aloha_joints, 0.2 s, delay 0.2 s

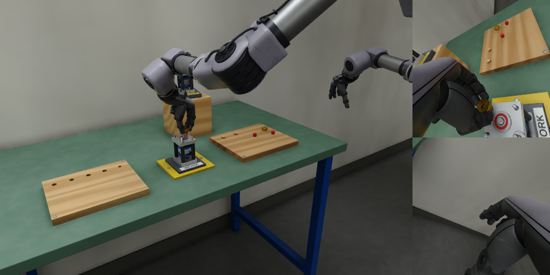R joints 20 0 75 163 55 -172, 612 -204 945, 5 -22 -97, 99 -12 7, 96, tips 15 -12 123, 26 105 124, 5 106 125, -16 106 122, -40 102 103. L joints 10 46 73 78 -70 -66, 456 520 973, 0 1 -100, -67 74 1, 17, tips 15 -30 124, 22 -63 126, 5 -62 125, -12 -43 56, -28 -40 51. Torso joints 644. Base. Camera -517 721 1365, 88 -25 -40, -28 -96 -3
[0.172, 0.797, 1.280, 1.354, -1.227, -1.155, 0.18, 0.015, -0.030, 0.124, 0.022, -0.063, 0.126, 0.005, -0.062, 0.125, -0.012, -0.043, 0.056, -0.028, -0.040, 0.051, 0.348, 0.000, 1.308, 2.839, 0.967, -3.006, 1.00, 0.015, -0.012, 0.123, 0.026, 0.105, 0.124, 0.005, 0.106, 0.125, -0.016, 0.106, 0.122, -0.040, 0.102, 0.103, 0.644, 0.000, 0.000, 0.000]

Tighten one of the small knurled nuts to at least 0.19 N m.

[0.471, 0.699, 0.928, 1.250, -1.612, -1.705, 0.03, 0.016, -0.045, 0.120, 0.021, -0.052, 0.123, 0.005, -0.055, 0.122, -0.012, -0.043, 0.056, -0.027, -0.039, 0.051, 0.348, 0.000, 1.309, 2.841, 0.968, -3.007, 1.00, 0.015, -0.012, 0.123, 0.026, 0.105, 0.124, 0.005, 0.106, 0.125, -0.016, 0.106, 0.122, -0.040, 0.102, 0.103, 0.644, 0.000, 0.000, 0.000]
